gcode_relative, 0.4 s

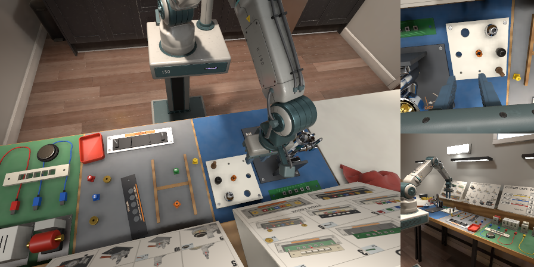R 641 162 179, -1 -1 -100, 3 -100 1, 35. Base. Camera 826 -71 707, -48 14 -87, 18 98 6

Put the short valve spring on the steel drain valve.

G91 G1 X5.6 Y-24.7 Z-82.6 A0.4 B-0.2 C0.0 S34.7
